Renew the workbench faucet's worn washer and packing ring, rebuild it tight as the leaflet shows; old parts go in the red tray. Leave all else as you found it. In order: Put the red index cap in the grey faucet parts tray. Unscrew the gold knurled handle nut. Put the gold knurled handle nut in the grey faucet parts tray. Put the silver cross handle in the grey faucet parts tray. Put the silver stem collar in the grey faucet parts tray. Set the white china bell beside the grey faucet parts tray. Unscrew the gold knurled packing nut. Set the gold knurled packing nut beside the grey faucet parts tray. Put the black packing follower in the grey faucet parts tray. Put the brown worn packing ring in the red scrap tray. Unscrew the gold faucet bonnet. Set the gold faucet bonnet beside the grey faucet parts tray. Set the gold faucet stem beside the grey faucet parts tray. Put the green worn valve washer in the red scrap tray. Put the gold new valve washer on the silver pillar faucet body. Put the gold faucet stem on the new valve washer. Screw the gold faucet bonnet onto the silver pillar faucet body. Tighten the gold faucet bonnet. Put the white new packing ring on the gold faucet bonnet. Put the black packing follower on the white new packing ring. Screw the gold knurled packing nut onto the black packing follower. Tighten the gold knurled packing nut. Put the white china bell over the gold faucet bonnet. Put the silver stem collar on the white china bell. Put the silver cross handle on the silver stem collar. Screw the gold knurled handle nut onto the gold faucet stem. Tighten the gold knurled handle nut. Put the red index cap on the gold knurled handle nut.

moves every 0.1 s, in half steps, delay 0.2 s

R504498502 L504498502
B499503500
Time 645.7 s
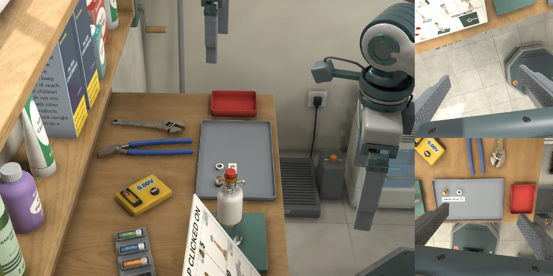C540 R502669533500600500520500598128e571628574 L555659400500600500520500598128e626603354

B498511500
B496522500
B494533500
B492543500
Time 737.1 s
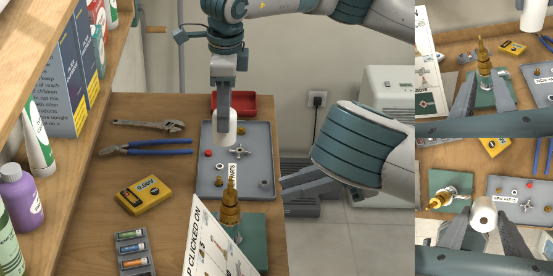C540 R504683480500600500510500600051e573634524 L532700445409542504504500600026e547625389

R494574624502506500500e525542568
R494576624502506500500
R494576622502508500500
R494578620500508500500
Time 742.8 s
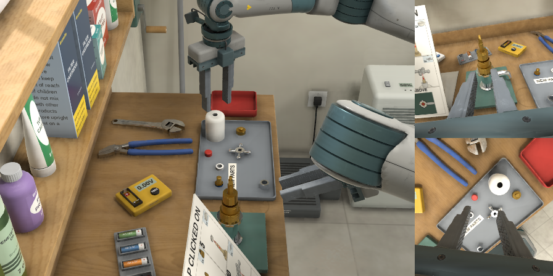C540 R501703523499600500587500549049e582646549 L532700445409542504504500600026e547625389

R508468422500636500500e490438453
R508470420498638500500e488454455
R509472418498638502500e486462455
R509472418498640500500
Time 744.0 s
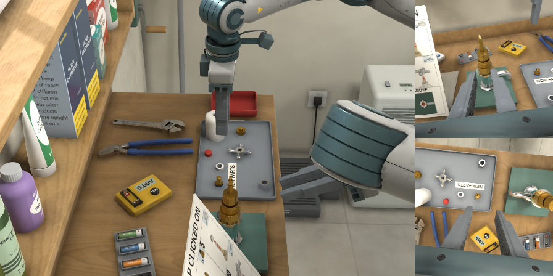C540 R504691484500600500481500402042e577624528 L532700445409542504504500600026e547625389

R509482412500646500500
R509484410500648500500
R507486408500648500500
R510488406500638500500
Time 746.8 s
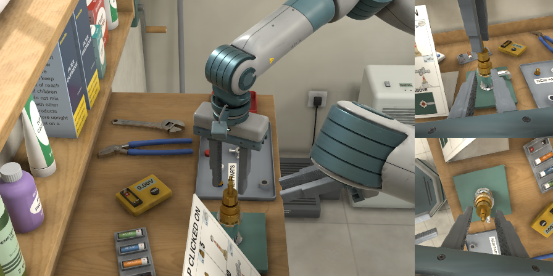C540 R506700446500600500408500540042e573618497 L532700444409542504504500600026e547625389

R502512500
R502504500
hold
R502498500500500500460
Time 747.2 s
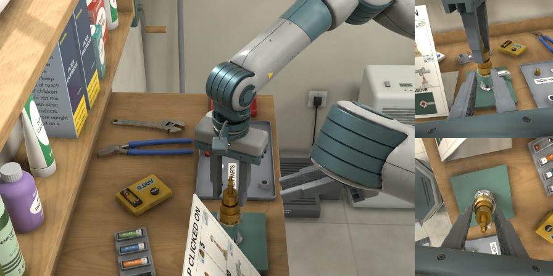C540 R506707446500600500408500540042e572620497 L532700444409542504504500600026e547625389

R502498500500500500460
R502498500500500500460
hold
hold
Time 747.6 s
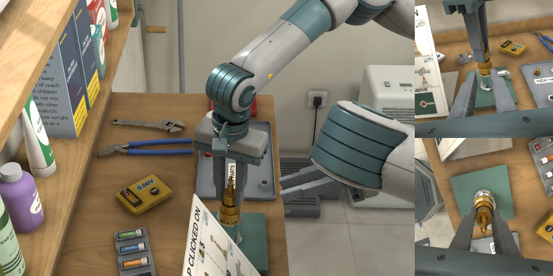C540 R506707446500600500408500540029e572620497 L532700444409542504504500600026e547625389

hold
R502498500500454500500
R502498500500410500500
R502498500500374500500
R502498500500360500500
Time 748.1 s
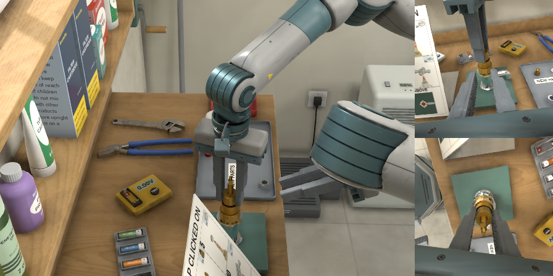C540 R506707446500600500405500530029e572620497 L532700444409542504504500600026e547625389

R500498500500356500500
R500498500498354500500
R500498500498352500500
R500498500498352500500
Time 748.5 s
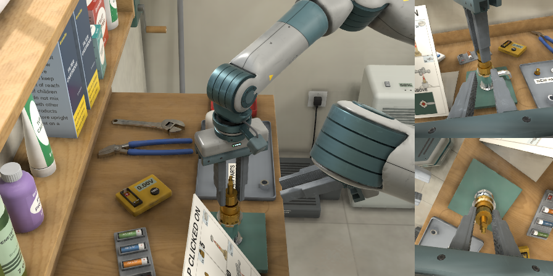C540 R507707446500600501410500457029e570624500 L532700444409542504504500600026e547625389

R500498500500352500500
R498498500500352500500
R498498500500352500500
R498498498500352500500e494524502
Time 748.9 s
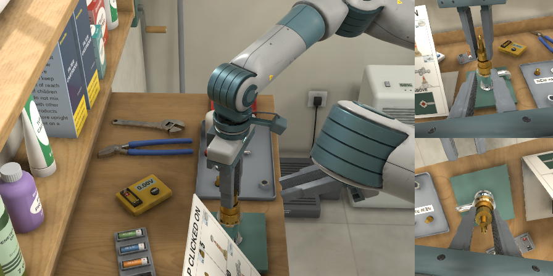C540 R507707446500600500469500405029e569629503 L532700445409542504504500600026e547625389

R498498498500352500500
R498498498500352500500
R498498498498352500500
R498498498498352500500
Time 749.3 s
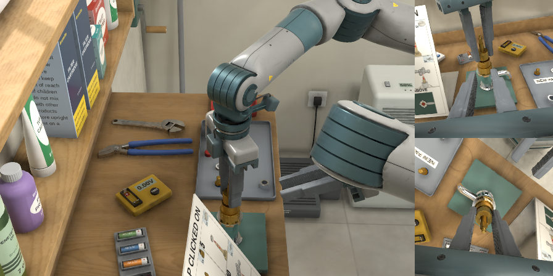C540 R507707446500600500548500412029e568633505 L532700445409542504504500600026e547625389

R500498498498352500500
R500498498500352500500
R500498496500352500500
R500498496498352500500
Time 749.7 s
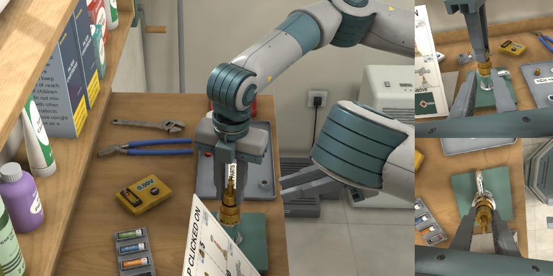C540 R507707446500600500597500474029e567636506 L532700444409542504504500600026e547625389

R500498496498352500500
R500498496500352500500e496514496
R500498498500352500500
R502498498500352500500
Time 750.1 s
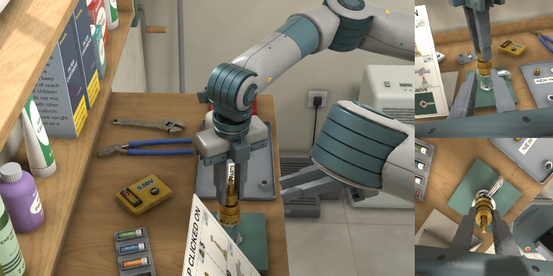C540 R506707446500600500585500552029e567640506 L532700445409542504504500600026e547625389

R502498498500352498500
R502498498500352498500
R502498498500352498500
R502498498500360498500
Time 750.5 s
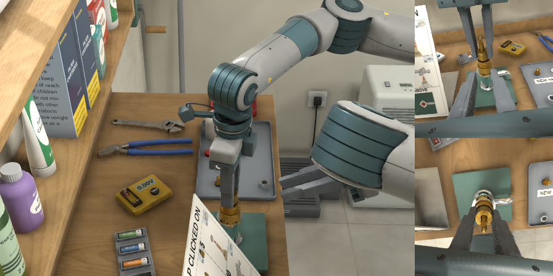C540 R506707446499600500521500598029e566641507 L532700444409542504504500600026e547625389

R502498498500398500500
R502498498500440500500
hold
hold
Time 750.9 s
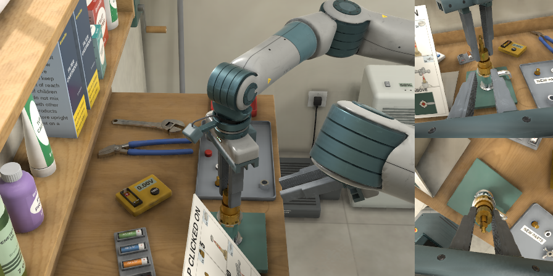C540 R506707446500600500454500589029e566644507 L532700444409542504504500600026e547625389

hold
hold
R502498498500500500510
R502498498500500500509
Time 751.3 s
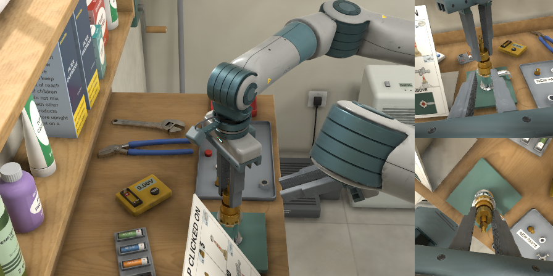C540 R506707446500600500448500585029e566644507 L532700444409542504504500600026e547625389

hold
hold
R502498500500508500500
R502498500500546500500
